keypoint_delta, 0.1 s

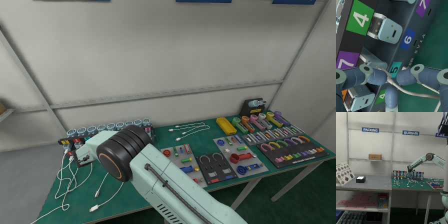R -351 636 517, -2 67 75, 3 75 -67, 15, tips 0 -16 132, 14 8 132, -14 8 132. Base. Camera 731, 0 59 81, 100 0 0

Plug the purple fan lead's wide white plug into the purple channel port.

R501504491499476516500500504t500494500i506504500m494503500 B500500500
